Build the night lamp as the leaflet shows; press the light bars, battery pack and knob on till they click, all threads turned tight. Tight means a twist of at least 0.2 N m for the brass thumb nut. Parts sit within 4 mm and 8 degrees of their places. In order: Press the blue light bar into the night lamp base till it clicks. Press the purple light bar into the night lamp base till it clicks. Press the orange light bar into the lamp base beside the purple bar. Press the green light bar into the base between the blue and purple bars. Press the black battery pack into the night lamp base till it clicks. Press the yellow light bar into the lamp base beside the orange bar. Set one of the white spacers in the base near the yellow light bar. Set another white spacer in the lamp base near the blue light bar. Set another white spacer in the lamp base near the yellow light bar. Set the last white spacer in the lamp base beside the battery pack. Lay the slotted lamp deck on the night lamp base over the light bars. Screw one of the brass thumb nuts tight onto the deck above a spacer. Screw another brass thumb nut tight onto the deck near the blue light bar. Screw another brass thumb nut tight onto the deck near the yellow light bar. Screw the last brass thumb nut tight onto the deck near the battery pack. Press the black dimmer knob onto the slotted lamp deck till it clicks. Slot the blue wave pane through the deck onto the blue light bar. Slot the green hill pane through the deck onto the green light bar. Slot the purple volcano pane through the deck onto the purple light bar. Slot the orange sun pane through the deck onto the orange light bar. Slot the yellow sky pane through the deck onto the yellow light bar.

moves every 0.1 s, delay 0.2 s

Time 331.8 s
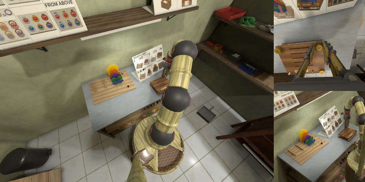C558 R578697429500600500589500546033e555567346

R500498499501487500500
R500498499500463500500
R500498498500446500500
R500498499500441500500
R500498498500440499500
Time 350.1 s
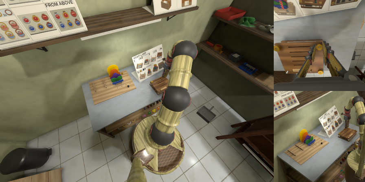C558 R578698429500600499588501548023e556567347

R500497500501514500500
R500497500501526500500
R499497500501520500500
hold
hold
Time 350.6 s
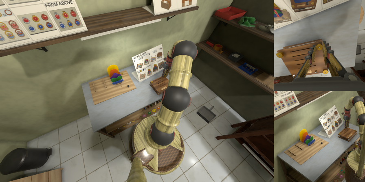C558 R578698429500600499596500529023e556567346

R499497500501515500500
R499497500501527500500
R499497500501525500500
R499498500500518500510
R499498499500511500509
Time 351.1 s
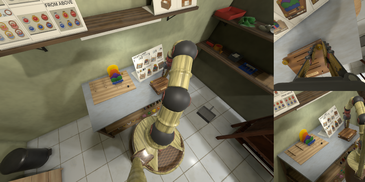C558 R578698429500600500600500506024e555567346

hold
hold
hold
hold
R500496498
